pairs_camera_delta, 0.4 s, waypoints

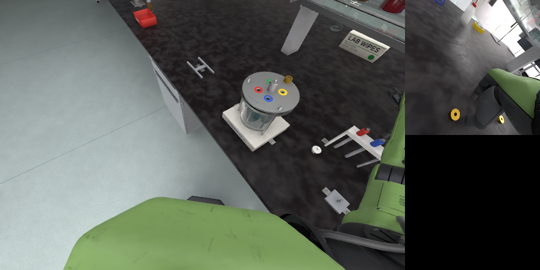R 712 21 574, -2 60 80, 99 13 -7, 23, tips 15 20 124, 15 74 125, 6 43 74, -10 40 66. Base. Camera 1407, 0 -49 -87

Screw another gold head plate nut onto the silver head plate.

position x=-2 y=+35 z=+60 rotation rx=-0.1 ry=-1.6 rz=-2.6 grip=-1 thumb thumb_x=+0 thumb_y=+0 thumb_z=-1 index index_x=+0 index_y=-1 index_z=+0 middle middle_x=+0 middle_y=+0 middle_z=+0 ring ring_x=+0 ring_y=+0 ring_z=+0 | base forward=+0 left=+0 turn_left=+0.0
